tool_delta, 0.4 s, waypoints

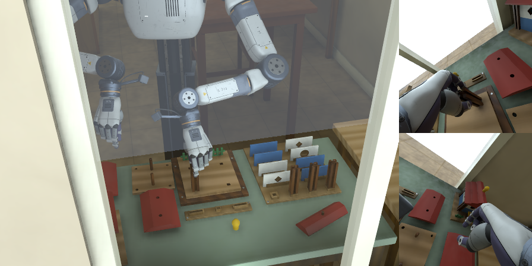R -287 866 1203, 0 100 0, -7 0 -100, 11, tips 15 28 125, 15 65 125, 6 43 74, -10 40 66, -21 39 59. L -55 973 1183, 0 100 -4, -33 4 94, 6, tips 13 -34 124, 18 -66 124, 6 -44 73, -10 -40 66, -22 -39 59. Base. Camera 1066, -2 57 82, 100 4 0

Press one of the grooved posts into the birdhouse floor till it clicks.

R500500500500500500499t500500500i500500500m500500500r500500500l500500499 L500500501499500500505t500504500i500495500m500501500r500500500l500500500 B500500500
